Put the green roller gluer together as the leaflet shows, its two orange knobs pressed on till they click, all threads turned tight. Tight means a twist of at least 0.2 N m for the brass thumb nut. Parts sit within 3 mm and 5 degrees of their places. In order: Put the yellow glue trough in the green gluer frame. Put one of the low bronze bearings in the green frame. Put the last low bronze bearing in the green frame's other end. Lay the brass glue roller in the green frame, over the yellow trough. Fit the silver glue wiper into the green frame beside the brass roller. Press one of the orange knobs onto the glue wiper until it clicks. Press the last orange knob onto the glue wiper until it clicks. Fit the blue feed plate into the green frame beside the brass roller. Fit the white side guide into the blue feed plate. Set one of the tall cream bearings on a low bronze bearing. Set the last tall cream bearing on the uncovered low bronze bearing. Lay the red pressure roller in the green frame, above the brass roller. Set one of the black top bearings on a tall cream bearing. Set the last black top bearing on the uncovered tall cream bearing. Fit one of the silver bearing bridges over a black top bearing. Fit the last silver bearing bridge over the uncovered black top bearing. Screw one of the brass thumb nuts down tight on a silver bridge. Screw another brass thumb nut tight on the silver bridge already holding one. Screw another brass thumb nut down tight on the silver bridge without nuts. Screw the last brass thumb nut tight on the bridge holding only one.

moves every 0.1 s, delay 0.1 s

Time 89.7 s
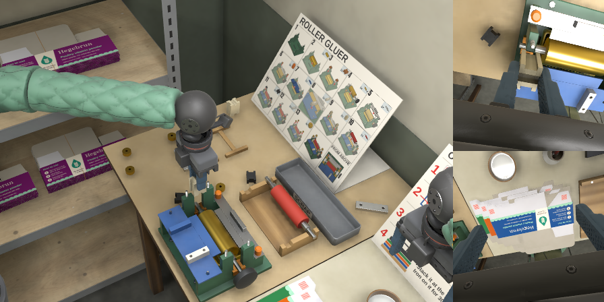C547 R583709369500600500549500413110e598669244 L486746452500600500549500413024e360689466

L499513498
L499518498
L500523499
L500525499
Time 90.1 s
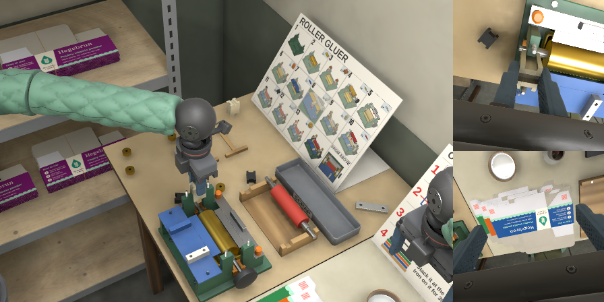C547 R583708369500600500549500413110e598669244 L486751452500600500549500413024e360690466

L500521499
L499514499
L499507498
hold
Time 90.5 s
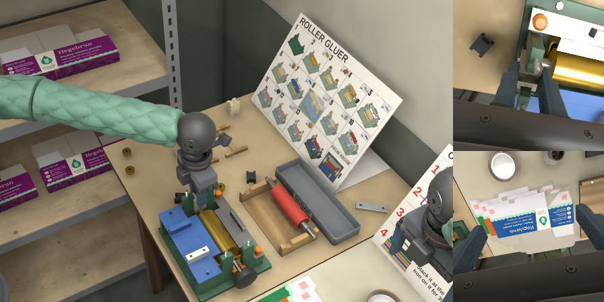C547 R583709369500600500549500413110e598669244 L486761452500600500549500413024e361692466

hold
hold
L500500499500500500510
hold
hold
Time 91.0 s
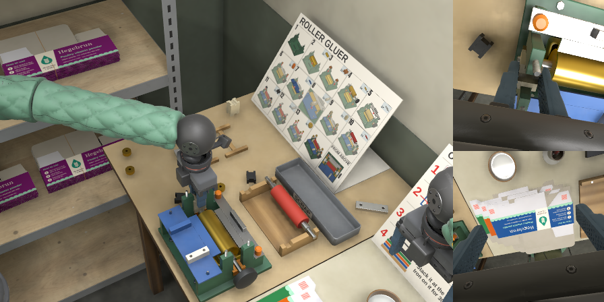C547 R583708369500600500549500413110e598669244 L486761452500600500549500413024e361692466

hold
hold
hold
hold
L499483498
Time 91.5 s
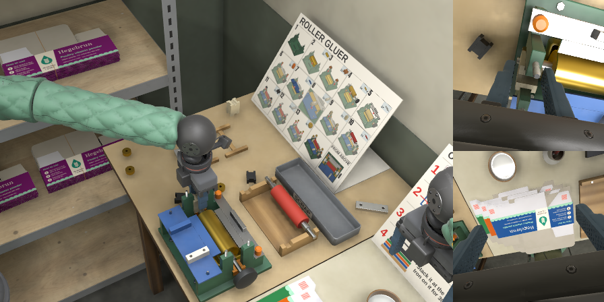C547 R583709369500600500549500413110e598669244 L486762452500600500549500413034e361692466

L500468500500500500506
L502457507
L504456517
L507467533500499500500
